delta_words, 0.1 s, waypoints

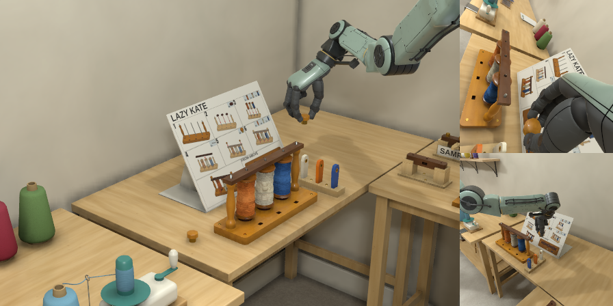R 226 785 2129, -1 100 1, -95 0 -32, 20, tips 19 34 148, 31 74 149, 8 73 149, -14 51 67. Base. Camera 1013, 0 39 92, 100 -1 0

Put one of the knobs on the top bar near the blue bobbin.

R left 10 up 4 near 31 tipnear 1 ccw 13 close 15t501517495i499492497m500492497r500500500 B499500500
